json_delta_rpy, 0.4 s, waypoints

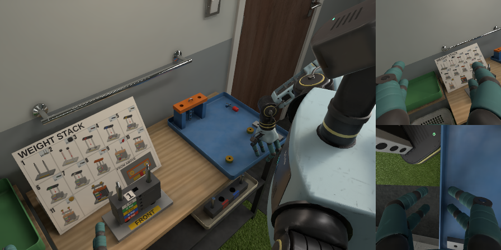R 135 -402 33, -18 10 -98, 85 -48 -20, 33, tips 18 -25 131, 19 24 131, -19 24 131, -19 -24 131. L 444 321 417, 77 -63 -7, -62 -72 -32, 112, tips 19 66 131, 19 -66 131, -19 -66 131, -19 66 131. Base. Camera 190 451 871, 24 -71 -66, -94 -34 3

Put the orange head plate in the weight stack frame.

{"right": {"position": {"x": 43.3, "y": -17.0, "z": 41.3}, "rotation": {"roll": -4.8, "pitch": -5.7, "yaw": 0.2}, "grip": 0.52, "thumb": {"thumb_x": 0.0, "thumb_y": -12.1, "thumb_z": -0.2}, "index": {"index_x": 0.0, "index_y": 12.9, "index_z": -0.3}, "middle": {"middle_x": 0.0, "middle_y": 12.8, "middle_z": -0.3}, "ring": {"ring_x": 0.0, "ring_y": -13.3, "ring_z": -0.3}}, "left": {"position": {"x": -0.4, "y": 0.3, "z": 0.1}, "rotation": {"roll": 0.0, "pitch": -0.1, "yaw": 0.0}}, "base": {"forward": 0.0, "left": 0.2, "turn_left": 0.0}}
